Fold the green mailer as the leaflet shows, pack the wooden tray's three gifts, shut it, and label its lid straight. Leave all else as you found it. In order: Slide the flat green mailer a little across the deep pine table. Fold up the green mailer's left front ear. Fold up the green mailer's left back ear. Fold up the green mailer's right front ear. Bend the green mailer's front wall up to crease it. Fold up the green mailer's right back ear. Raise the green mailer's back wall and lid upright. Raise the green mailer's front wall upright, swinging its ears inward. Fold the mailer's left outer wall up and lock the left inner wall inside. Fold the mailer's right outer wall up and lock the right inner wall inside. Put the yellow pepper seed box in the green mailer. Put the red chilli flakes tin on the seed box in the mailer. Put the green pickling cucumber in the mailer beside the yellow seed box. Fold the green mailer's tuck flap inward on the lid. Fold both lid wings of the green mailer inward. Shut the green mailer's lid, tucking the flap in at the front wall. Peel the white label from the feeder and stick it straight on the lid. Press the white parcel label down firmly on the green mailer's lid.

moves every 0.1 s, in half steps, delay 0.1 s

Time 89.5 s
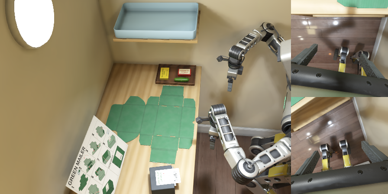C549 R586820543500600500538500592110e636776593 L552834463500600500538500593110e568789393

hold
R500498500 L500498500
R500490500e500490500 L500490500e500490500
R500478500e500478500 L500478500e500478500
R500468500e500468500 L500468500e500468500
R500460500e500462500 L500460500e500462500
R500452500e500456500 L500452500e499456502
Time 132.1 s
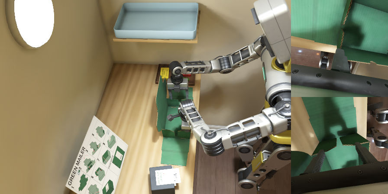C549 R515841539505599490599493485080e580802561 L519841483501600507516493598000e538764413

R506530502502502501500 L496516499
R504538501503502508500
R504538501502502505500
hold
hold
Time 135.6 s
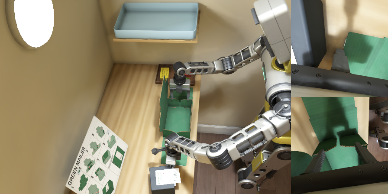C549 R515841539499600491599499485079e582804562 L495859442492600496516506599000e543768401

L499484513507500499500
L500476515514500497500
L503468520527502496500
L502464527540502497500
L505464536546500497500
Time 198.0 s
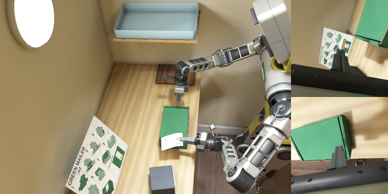C549 R510830522486597478513524596000e578797569 L509822463405510530510599500000e558780385

L514512611501508503500e469544584
L514512611501510503500e474542587
L516512612499510502500e482538588
L514512605499508502500e489534586
L510508582501506503500e494524569
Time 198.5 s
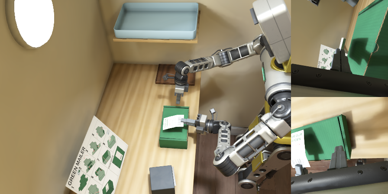C549 R510829522486597478513524596000e578797569 L513825493407507537508600499000e552791408

L508508555499504502500
L504504527
L501500507500502500500
hold
hold
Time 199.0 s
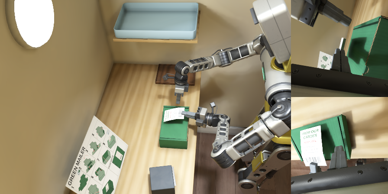C549 R510830522486597478513524596000e578797569 L514826501408507539507600499000e552793414

R486500486505500498510 L499512502
R470500467512500496508 L499524502
R455500450519500497500 L498528499
R448500442523500496500 L501526498
R446504442521500496504 L502522501500500496500
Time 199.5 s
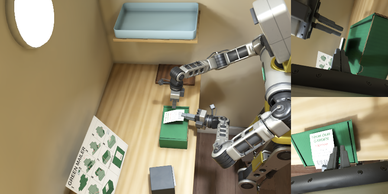C549 R502830512489599490514511598006e567791556 L514831501408506539507600499000e553795416

R450512448519500497500 L502518501499500491500
R465528464514500497500 L503512499498500488500
R480540479509500499500 L503510499499500487500
R493542491 L502506501497500486500
R499534497 L502504501496500488500
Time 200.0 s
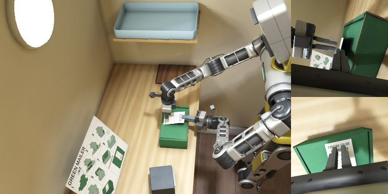C549 R494837503491600502514500599010e560784540 L515834501409517539517598498000e553795415

R500524500 L500502500499500493500e492492499
R500514500 L498500499501500498514
R500510500 L500500500
hold
hold
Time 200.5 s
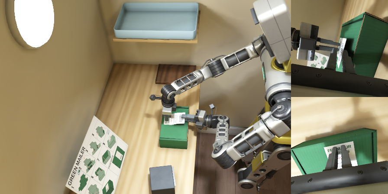C549 R494840503491600501514500599010e561785539 L515835501410519539520598497014e553794415

hold
hold
L501500498
L514498493
L528494483499500497500
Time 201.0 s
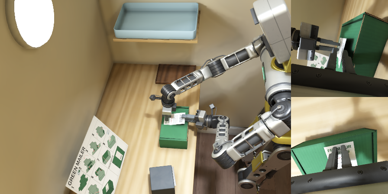C549 R494840503491600501514500599010e561785539 L516834500410519539520598497014e553794414

L525494465496506494500
L508496447490512492500
L474506429486520488500e488434416
L452518427483526484500
L462528450489518489500
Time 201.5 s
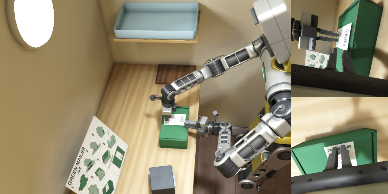C549 R494840503491600501514500599010e561785539 L514835485418532548528595484014e552782396

R502508501 L486532481
R516508498 L498522499
R536510495
R561510492
R579510491
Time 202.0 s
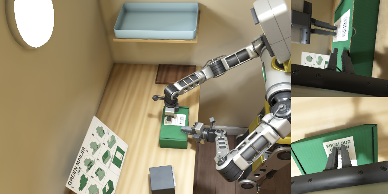C549 R500840502490599501514500599010e564790543 L513837483420532551527595483012e553782394

R589512488
R582510488500500496518
R554502494
R515492500500500496529
R467482506
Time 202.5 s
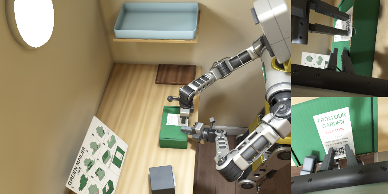C549 R516840500491600501514500599044e572798549 L513837483420532551527595483012e553782394

R429478510
R406490514
R402502513
R427514510
R463522507
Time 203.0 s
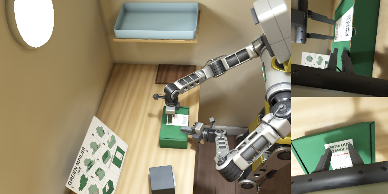C549 R495838503492600501514500599044e561786540 L513837483420532551527595483012e553782394

R502520501
R535510494e517528528
R564510491
R584510488
R593512488
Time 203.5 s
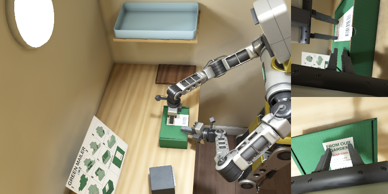C549 R505840502490599502513500599044e567793546 L513837483420532551527595483012e553782394

R589512486
R562510490
hold
R509508499
hold
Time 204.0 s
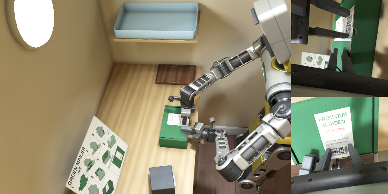C549 R517841500490599502513500599044e572799550 L513837483420532551527595483012e553782394

R504506501 L496514499
R503490508 L495494491
R504470517498500499517 L495470481497498497528
R513438531491500507500 L504450452e509454450
R528418548481502514521 L518442423500500500540e529440423
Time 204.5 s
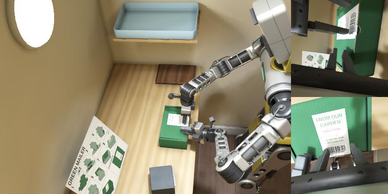C549 R519834504489599499513503599061e573799554 L513832478420534550529594482040e554777388

R538420567479502515500e540492600 L524444408500500500527
R543434575481502514509e547484609 L522446407500500500528
R540450568487502512500e549488588 L518454423
R533464552490500509500 L512466442
R519480529494500504500 L506482468
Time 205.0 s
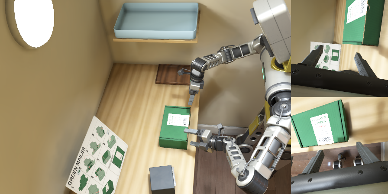C549 R528817521476596484513520597085e585797578 L519818456420534550529594482082e569762368

R506494511
hold
L498502499
R497502497501500498490 L499502502500500500486
R479512483504500495500 L495512517
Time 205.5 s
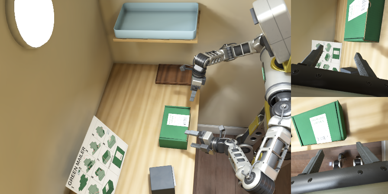C549 R529816522477596483513520597080e586797579 L519818455420534550529594482069e571762367

R456524465509502493478 L489524539500500500475
R430536444515502489500 L484534562500502500500
R415542432519502486487 L480542576500504500477
R414548434517504485500 L482546579500504500500
R418552441516504487500 L483544575500504500493e454540572
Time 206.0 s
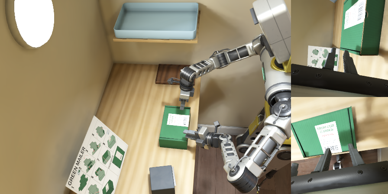C549 R511826508488599496517506598045e568792557 L514827472422534552528594482021e558772381

R431556462512502492500 L490542563e466534564
R448560484 L494540547e480532550
R470552499 L500538528e491528533
R487534501 L500538511
R496518500 L500528500
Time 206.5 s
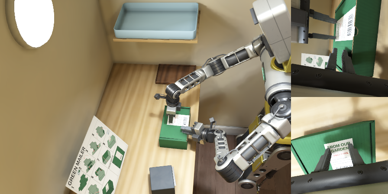C549 R500839503491600502518500598045e563788544 L512837483422533553527594482012e553780393

R498512499 L503518497499502497500
R496510500 L503518497
R493508501
R486508503
R481508503
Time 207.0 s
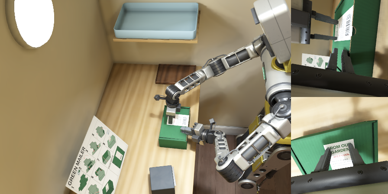C549 R499840503492600502518500598045e562788543 L512837483421531553526595482011e553781393

R479508504
R481508505
R484508507
R490508504
hold
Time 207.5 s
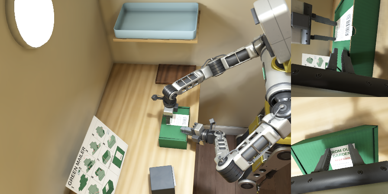C549 R496840503492600502518500598045e561786541 L512837483421531553526595482011e553781393

hold
R504500501500500500491
R515492500500500500471
R539488494499498502500 L503516497
R560492490499498502495
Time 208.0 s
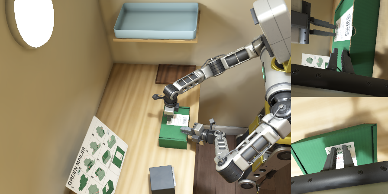C549 R500838503491600502518500598016e563788544 L512837483422532553526595482011e553781393

R565506489
R556516490
R542518493
R533516494
R535510494e513512511
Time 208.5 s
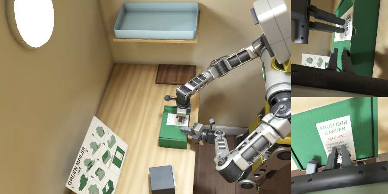C549 R513840500490599502518500598012e570796550 L512837483422532553526595482011e553781393

R542510491e514512512
R531510493
R514510497500500496518
hold
R503510503
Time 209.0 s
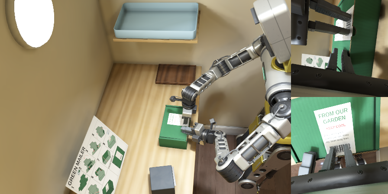C549 R519841499490600501517500599029e572798551 L513837483422532554526595482011e553781393

hold
R500510504501500498521
hold
hold
hold
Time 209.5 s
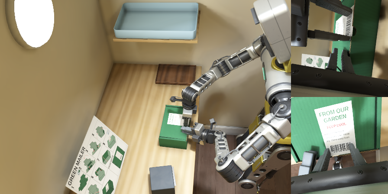C549 R519841498490600501517500599050e572798551 L513837483422532554526595482011e553781393

hold
R499490514 L496492490
R501468524498500499512 L494466476495498496529
R509436536488500508500 L500446446
R521416549481502514515 L513442419500500500537e536442420
R536420566481502516500 L520444407e554440412
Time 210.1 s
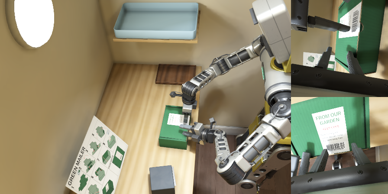C549 R521831505487599496517506598075e575797561 L513830475422534553528594480055e557772382

R542434573483500515508 L519448409500500500515e566442414
R541450566487500512500e546484589 L516456422
R532464549490502509500e535474574 L512468442
R517482528 L506484470
L499496491
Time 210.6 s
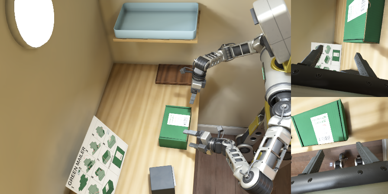C549 R530816521475596484517521596085e585794581 L517818455422534553528594481083e572760366

L498500499
hold
hold
hold
hold
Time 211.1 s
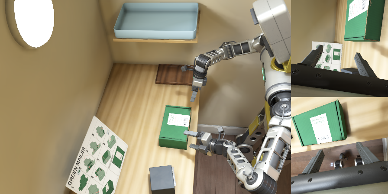C549 R530816521476596484517521596085e585794581 L517818454422534553528594481083e572760365

hold
hold
hold
hold
hold
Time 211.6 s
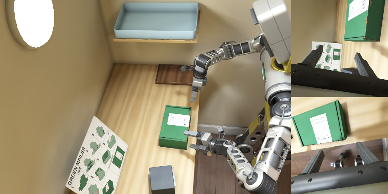C549 R530816521476596484517521596085e585794581 L517818454422534553528594481083e572760365

done
